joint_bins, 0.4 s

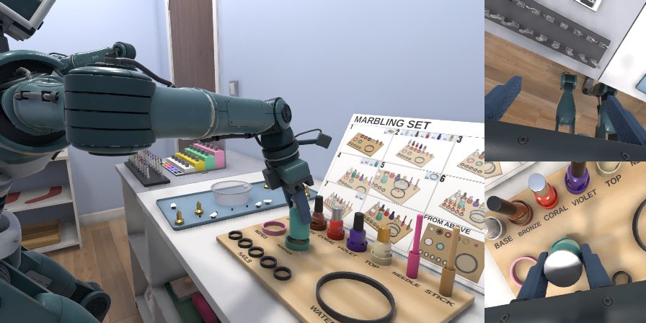R joints 109 89 -115 102 -104 71 42, 426 -523 89, 27 -15 -95, -45 -89 1, 40. L joints 123 53 -101 112 -66 98 -122, 393 223 263, 0 0 -100, 0 -100 0, 110. Torso joints 341. Base. Camera -37 -863 335, 65 72 -23, 74 -67 -1

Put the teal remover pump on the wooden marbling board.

125 127 126 128 130 123 130 71 128 128 128 128 128 128 128 255 128 128 128 128
